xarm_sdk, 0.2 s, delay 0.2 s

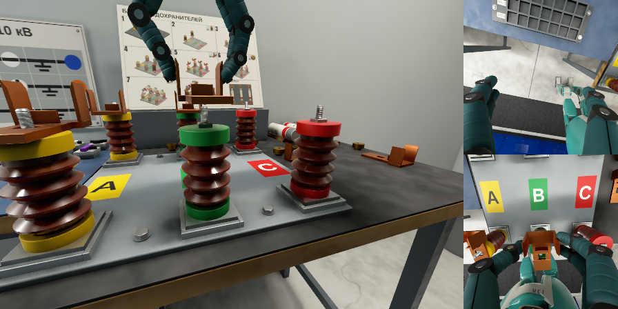R 405 -114 179, 0 -1 -100, -17 -99 1, 45, tips 0 -31 145, 12 32 146, -12 32 147. L 478 406 298, -1 0 -100, 0 -100 0, 126, tips 0 75 145, 12 -74 147, -12 -74 147. Base. Camera 180 -43 145, 85 -44 -29, -46 -89 0
right.set_servo_cartesian([404.7, -113.8, 178.5, 179.5, -0.3, -9.8])
right.set_gripper_position(307)
right.move_thumb(0.0, -31.0, 144.7)
right.move_index(11.5, 31.6, 146.2)
right.move_middle(-11.5, 31.6, 146.5)
left.set_servo_cartesian([478.0, 405.8, 298.1, -179.8, 0.4, 0.0])
left.set_gripper_position(850)
left.move_thumb(0.0, 75.1, 145.4)
left.move_index(11.5, -74.0, 146.6)
left.move_middle(-11.5, -74.0, 146.6)
base.move(0.0, 0.0, 0.0)

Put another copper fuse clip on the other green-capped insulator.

right.set_servo_cartesian([404.9, -111.5, 154.1, 179.6, -0.1, -9.8])
right.set_gripper_position(209)
right.move_thumb(0.0, -0.3, 133.2)
right.move_index(11.5, 5.6, 139.2)
right.move_middle(-11.5, 5.6, 138.5)
left.set_servo_cartesian([477.6, 405.7, 298.3, -179.8, 0.3, 0.0])
base.move(0.2, -0.1, 0.0)
